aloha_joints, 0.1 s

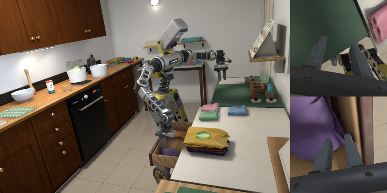R joints 66 61 -100 57 90 -70 64, 385 -537 760, -24 -10 -97, -88 -39 26, 22. L joints 63 67 -58 121 84 -84 32, 409 237 991, 20 -22 -96, -34 -93 14, 40. Torso joints 432. Base. Camera 1232 -1415 1501, -70 65 -31, 71 69 -14
[1.097, 1.162, -1.004, 2.113, 1.460, -1.473, 0.554, 0.37, 1.144, 1.073, -1.749, 1.003, 1.579, -1.228, 1.121, 0.20, 0.432, 0.000, 0.000, 0.000]

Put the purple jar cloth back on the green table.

[1.096, 1.162, -1.004, 2.113, 1.459, -1.473, 0.554, 0.37, 1.142, 1.068, -1.750, 0.996, 1.583, -1.228, 1.137, 0.20, 0.432, 0.000, 0.000, 0.000]
